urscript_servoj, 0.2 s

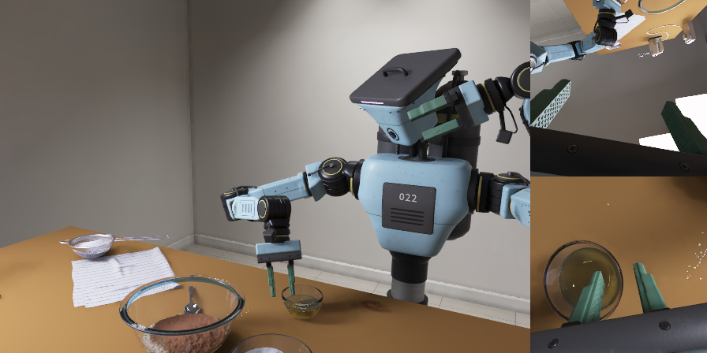R joints 47 64 -47 129 -108 79 27, 402 -234 62, 31 28 -91, 50 -86 -10, 36. L joints 89 27 -24 105 -71 88 -23, 344 58 483, 8 -89 -44, 90 -12 41, 110. Torso joints 285. Camera 1324 210 563, -86 -46 -20, -47 88 0
servoj([0.8231, 1.1168, -0.8191, 2.2432, -1.8798, 1.3803, 0.4717]) # right
rq_move(171) # right
servoj([1.5534, 0.4688, -0.4174, 1.8374, -1.2314, 1.5437, -0.3930]) # left
rq_move(0) # left
set_torso([0.285])

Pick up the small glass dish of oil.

servoj([0.8022, 1.1090, -0.8320, 2.2330, -1.9097, 1.3603, 0.4677]) # right
